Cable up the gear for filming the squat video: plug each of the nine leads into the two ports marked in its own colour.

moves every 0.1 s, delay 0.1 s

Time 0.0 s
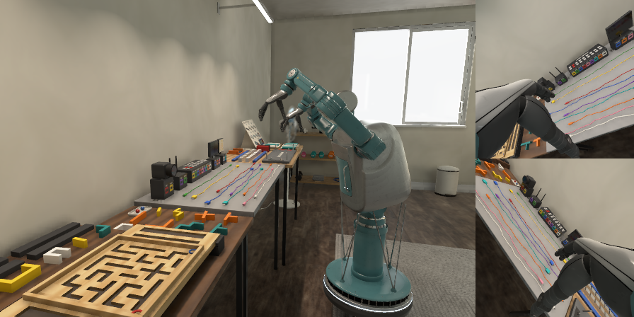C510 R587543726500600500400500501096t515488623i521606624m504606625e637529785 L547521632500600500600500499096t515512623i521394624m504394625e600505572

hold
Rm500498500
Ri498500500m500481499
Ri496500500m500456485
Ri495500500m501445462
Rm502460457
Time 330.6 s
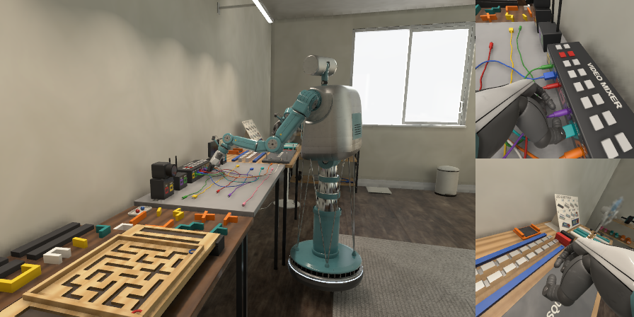C510 R571564847458591497493500600009t518530606i518564608m506543574e656558821 L459598705450573548520456588010t515471606i517435608m507457568e556561677

L522476494495506500500t502499500i500501500m500500505e510506481
L525475493493509501500m500500503e511505479
L526476493491512502500i500501500e512504476
L525477493489514503500m500500502
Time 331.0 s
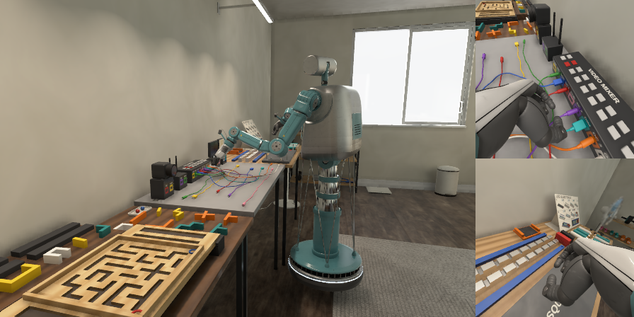C510 R571564847458591497493500600009t518530606i518564608m506543574e656558821 L471586702455577546534467588009t517470606i518435608m507457573e561563668

L525480492488515503500
L525482492488515504500
L525483493488515504500
L525484493488515505500
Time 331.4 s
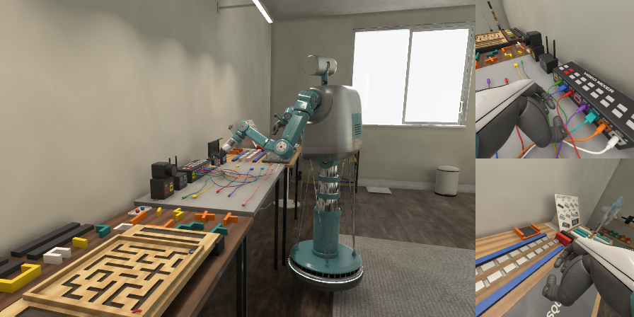C510 R571564847458591497493500600009t518530606i518564608m506543574e656558821 L481580699460582541552484584009t517470606i518436608m507457574e566563656

L522486494490513505500e511493471
L519488494492511505500
L514491496494508503500
L509494498496505502500
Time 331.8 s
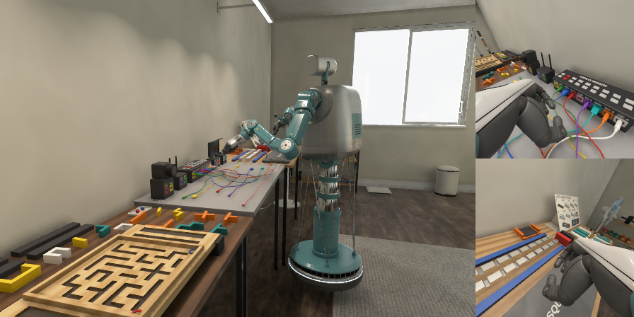C510 R571564847458591497493500600009t518530606i518564608m506543574e656558820 L490574696460584537567499575009t517470606i518436608m507457574e570560646

L504497499498503501500
hold
hold
hold
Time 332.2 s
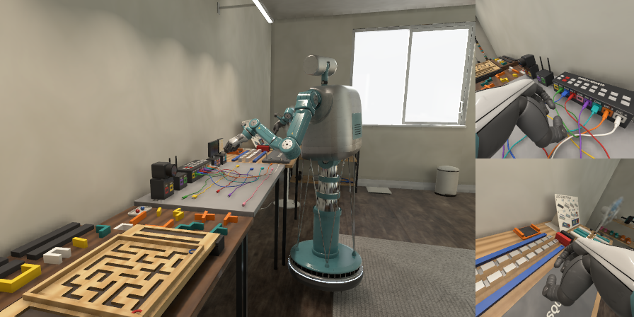C510 R571564847458591497493500600009t518530606i518564608m506543574e656558820 L490574696461584537568500573009t517470606i518436608m507457574e571560644

hold
hold
L499501499
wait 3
Lt500501501i500499502
Lt501507509i499491511m499499511
Lt501522517i500476517m498485534
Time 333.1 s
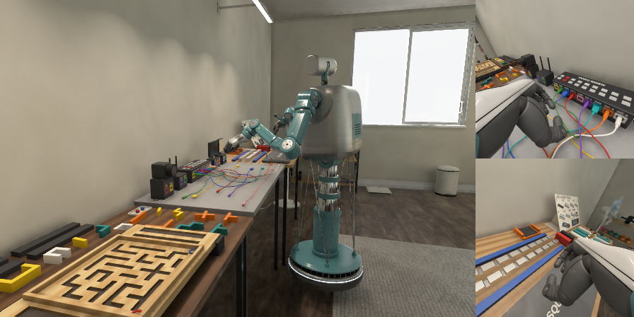C510 R571564847458591497493500600009t518530606i518564608m506543574e656558820 L490574696461584537568500573010t517471607i517435610m507457575e571560644

Lt500533516i502467513m498463546
Lt498533507i504473505m499443536
Lt498520500i504484499m500457516
Lt498510498i502493499m500475502
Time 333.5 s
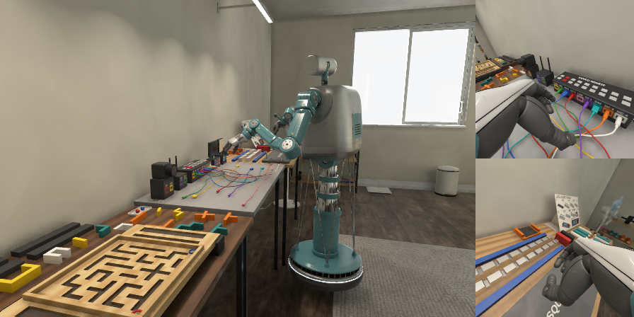C510 R571564847458591497493500600009t518530606i518564608m506543574e656558820 L490574696461584537568500573086t517506624i519398625m504412625e571560644

Lm500488499
Lm500493500
hold
B499502494
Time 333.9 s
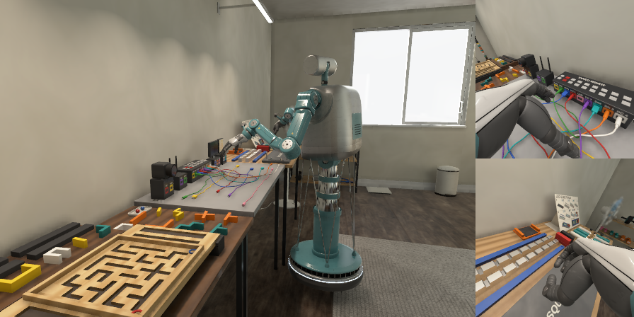C510 R571564847458591497493500600009t518530606i518564608m506543574e656558820 L490574696461584537568500573096t516512623i521394624m504394625e571560644

B496506479
B494511463
B493513454
B493512457
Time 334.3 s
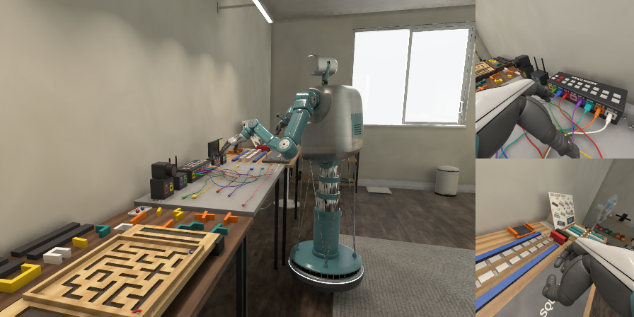C510 R581564849458591500501500600009t518530606i518564608m506543574e665558814 L488574704464584540574500568096t516512623i521394624m504394625e563560647

L500500500 B495508470
hold
hold
hold
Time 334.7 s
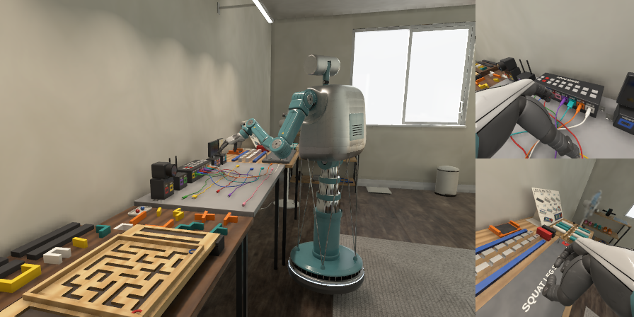C510 R590564850458591504509500600009t518530606i518564608m506543574e670558811 L487574712467584542578500562096t516512623i521394624m504394625e559560649

hold
hold
hold
hold
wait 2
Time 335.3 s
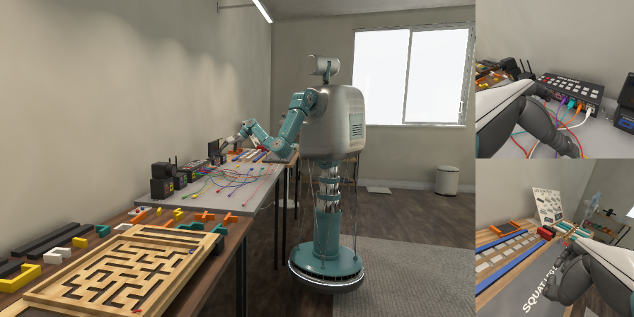C510 R590564850458591503508500600009t518530606i518564608m506543574e670558811 L487574712467584542578500562096t516512623i521394624m504394625e559560649

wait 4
L505498499
L510495497
L514493496
L516492496
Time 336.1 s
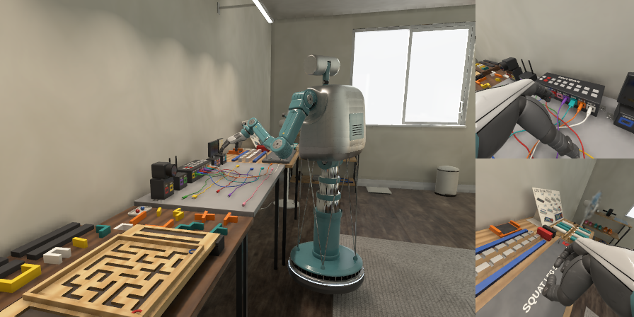C510 R590564850458591503508500600009t518530606i518564608m506543574e670558811 L491572711466584542578500562096t516512623i521394624m504394625e561560648

L515493496
L511494497
L506497498
hold
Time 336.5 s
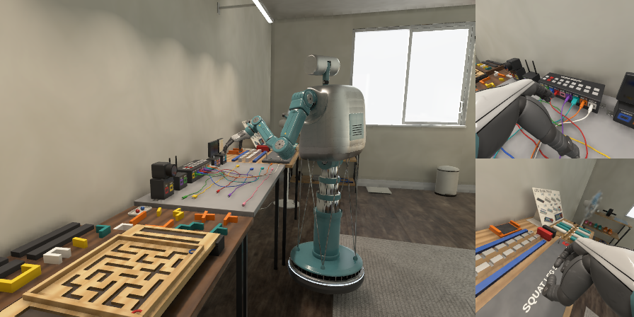C510 R590564850458591503508500600009t518530606i518564608m506543574e670558811 L496570710466584542578500562096t516512623i521394624m504394625e563560646

hold
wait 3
L500500501
hold
hold
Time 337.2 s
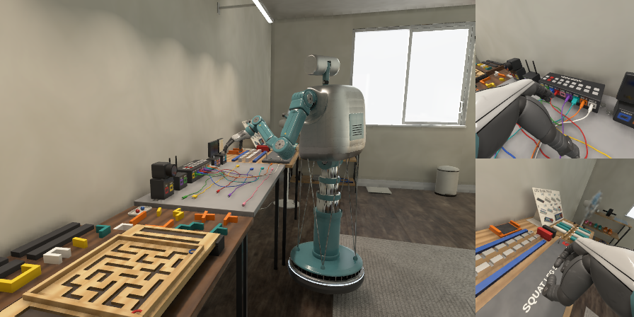C510 R590564850458591503508500600009t518530606i518564608m506543574e670558811 L496570710467584542578500562096t516512623i521394624m504394625e563560647

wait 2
L501500502
L501500508501502500500e496499501
L502500518501506500500e492498504
L503499528501509499500e488498508
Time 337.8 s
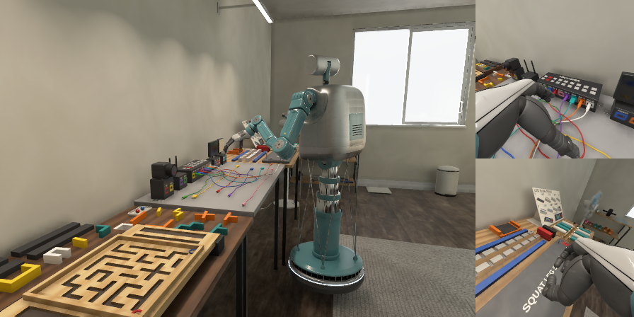C510 R590564850458591503508500600009t518530606i518564608m506543574e670558811 L496570714468584544581499559096t516512623i521394624m504394625e561560648

L505498537502512499500e483497513
L509498546502515499500e479496515
L512497551501518499500e476494518
L515495554500520499500e473490520
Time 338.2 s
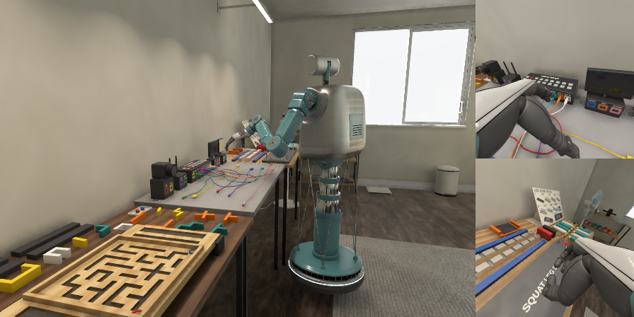C510 R590564850458591504508500600009t518530606i518564608m506543574e670558811 L501569735482584552593497538096t516512623i521394624m504394625e553558654

L518495555499522499500e471487521
L520496553498523499500e470483521
L520498548496522500500e469479521
L520500542494521501500e470476520
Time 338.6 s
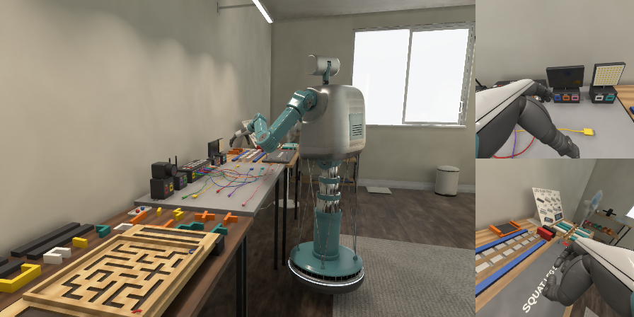C510 R589564850458591504508500600009t518530606i518564608m506543574e670558811 L509567755496586552599498511096t516512623i521394624m504394625e540552664

L518502534493520501500e471473518
L513504526491518501500e473470515
L508506517490516501500e475468513
L503507509490513502500e478467509
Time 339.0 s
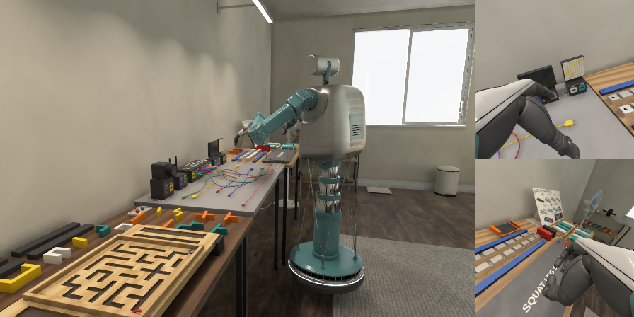C510 R590564850458591504508500600009t518530606i518564608m506543574e670558811 L515570766507592538598499482096t516512623i521394624m504394625e529539671

L498508503490510502500e481468507
L492507498489508502500e483467505
L489506493490505501500e487471503
L487505490491503501500e490474501
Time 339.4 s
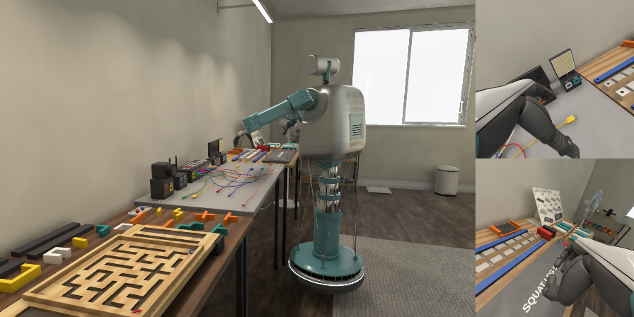C510 R589564850458591504508500600009t518530606i518564608m506543574e670558811 L513573765508597524596499473096t516512623i521394624m504394625e522526674

L486505489492502501500e492478500
L487503490494501501500e494481499
L489502491495500501500e496485499
L492501493496500501500e497489500
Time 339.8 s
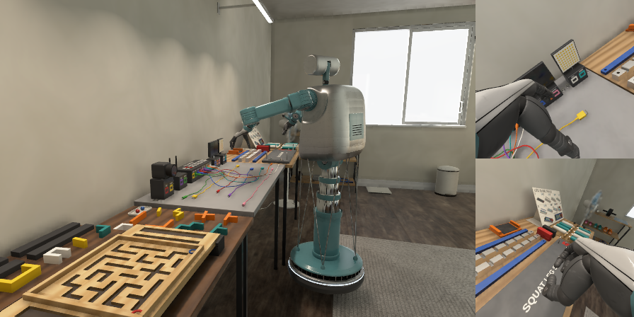C510 R589564850458591503508500600009t518530606i518564608m506543574e670558811 L507574760506599515596498472096t516512623i521394624m504394625e519518673

L495501495e498494500
hold
hold
hold
hold
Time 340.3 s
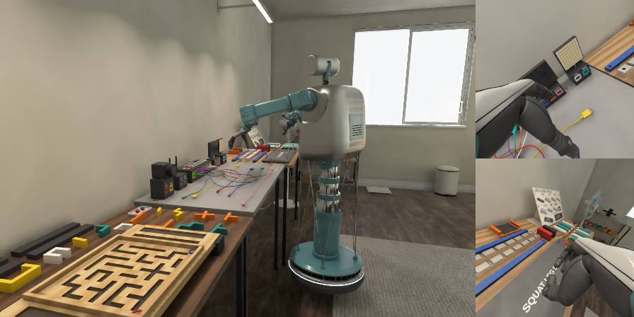C510 R590564850458591503508500600009t518530606i518564608m506543574e670558811 L506574759506599513596498472096t516512623i521394624m504394625e518516673

hold
L499503500t500492501i500507501m500503500
L498507500t500486501i500513501m500508500
L497513501t499484501i500515501m500512500
L495518502t499486500i500513500m500512500
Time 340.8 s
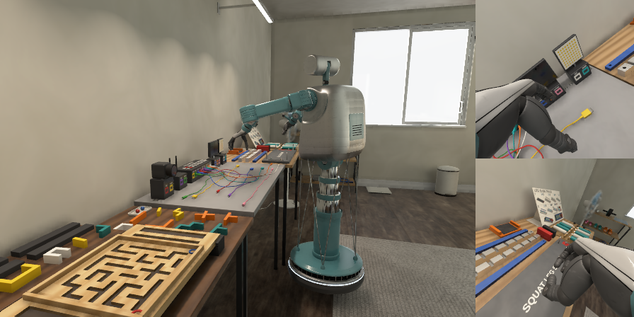C510 R590564850458591503508500600009t518530606i518564608m506543574e670558811 L505578759506599513596498472076t515497624i521409625m504404625e519518673

L493523502500499500500t500486500i500513500m500512500
L493527502t500487500i500512500m500512500
L492529502t500487500i500512500m500512500
L492528502500500500500t500490500i500512500m500512500
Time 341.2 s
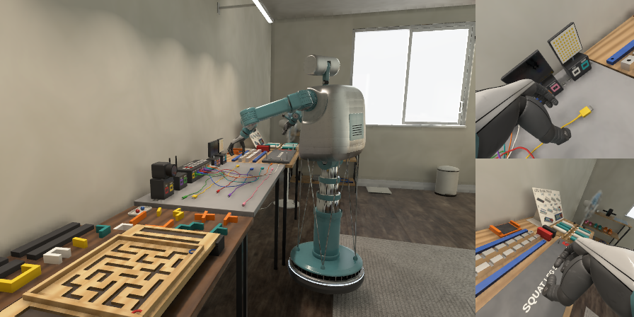C510 R590564850458591503508500600009t518530606i518564608m506543574e670558811 L502588760506599513596497472048t515483624i521423625m504417625e520522676

L493525502t500491500i500505500m500512500
L494520502t500499500i500505500m500511500e502506506
L496515501t500498500m500505500e501503505
L497509501t500498500m500501500
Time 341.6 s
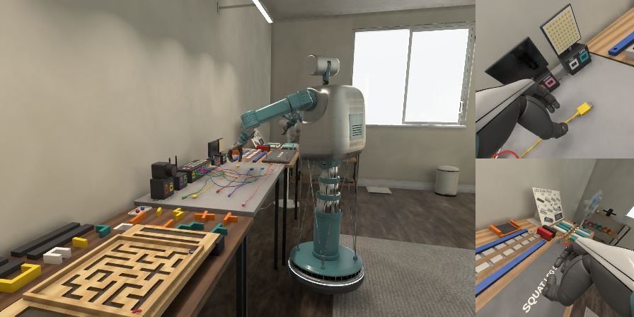C510 R590564850458591503508500600009t518530606i518564608m506543574e670558811 L499597761506599512596497472032t515477624i521431625m504430625e521526678

Lt501485497i500510498m500504499
Lt501500500i500501500m500501500
Lt501491498i500506499m500505499
Lt499506501i500495501m500499500
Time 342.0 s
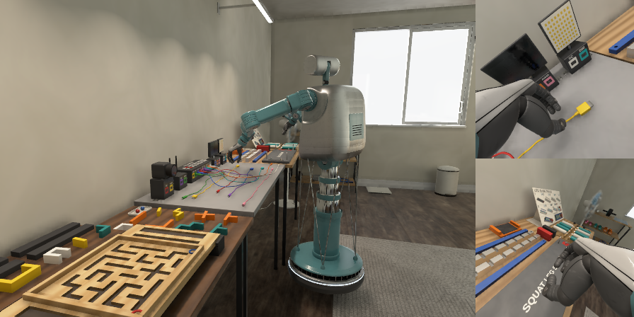C510 R590564850458591503508500600009t518530606i518564608m506543574e670558811 L499598761506599513596497472021t516471623i521435625m505433625e521526678

Lt499504501
hold
hold
L501502503
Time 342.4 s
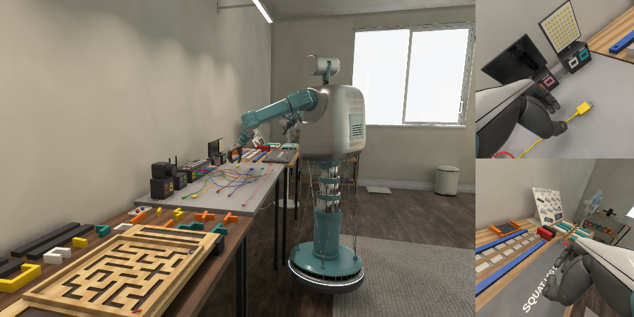C510 R590564850458591503508500600009t518530606i518564608m506543574e670558811 L499598761506599513596497472027t515474624i521432625m504431625e521526678

L502505507
L504509513
L504512517500501500500
L504513517
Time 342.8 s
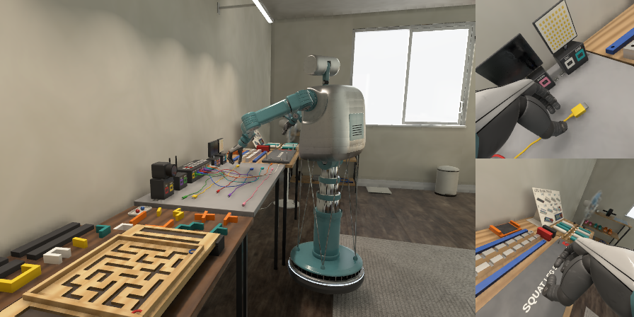C510 R590564850458591503508500600009t518530606i518564608m506543574e670558811 L500602766506599513596497472028t515474624i521431625m504431625e522529683

L504513514
L503512510
L502510506
L501506502
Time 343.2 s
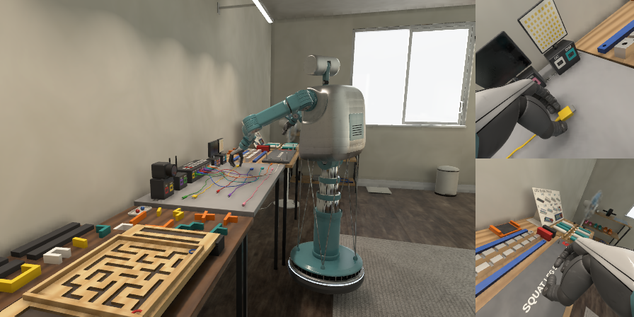C510 R590564850458591503508500600009t518530606i518564608m506543574e670558811 L502607771507599512596497471028t515474624i521431625m504432625e524532689

L500504500
hold
Lm499499502
hold
Lm499498502
Lt500497500i500503500m500500501
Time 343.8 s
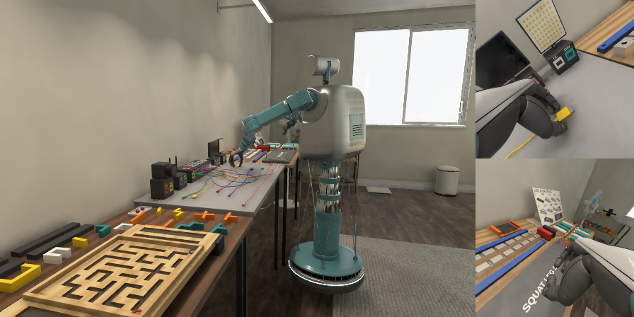C510 R590564850458591503508500600009t518530606i518564608m506543574e670558811 L501607771506599513596498472027t515475624i521431625m504433625e524532689

L501504499t500495500i500505500m500504501
Li500505500
Lt500496500i500505500m500504501
Lt500496500i500505500m500504500
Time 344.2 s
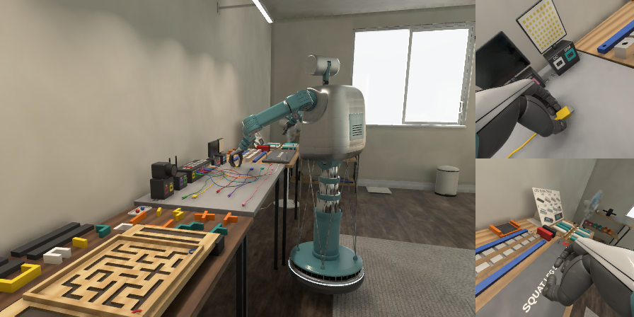C510 R590564850458591503508500600009t518530606i518564608m506543574e670558811 L501607771505599513596498472018t515470624i521437626m504436625e524532689

Lt500496500i500506500m500504500
Lt500501500i501500500m500504501
Lm500504501
Li500500499m500504501
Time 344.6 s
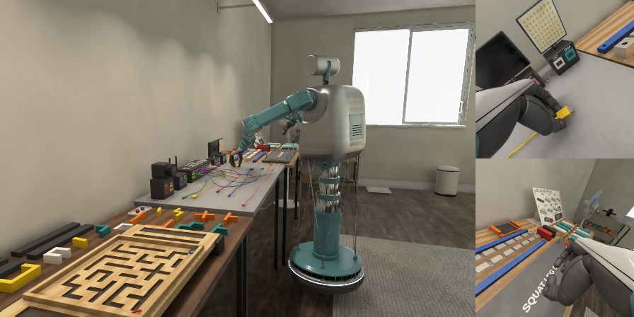C510 R590564850458591503508500600009t518530606i518564608m506543574e670558811 L501607771506599513596498472015t515470625i521438626m504441625e524532689

Lm500504500
Lm500504501
Lm500504501
Lt501494499i500503499m500499500
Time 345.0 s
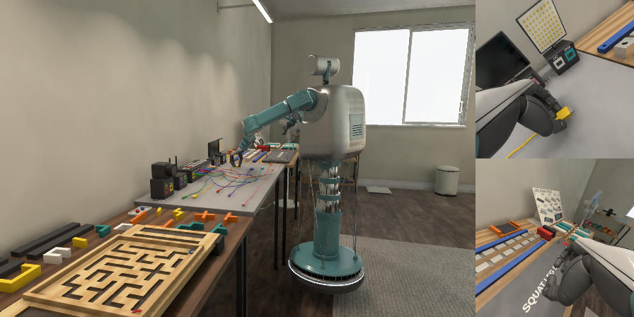C510 R590564850458591503508500600009t518530606i518564608m506543574e670558811 L501607771506599513596498471014t515471625i521438625m504446625e524532689

Lt501484495i500509497m500502498
Lt502477492i499514495m500504497
Lt502476491i499515495m501506497
hold
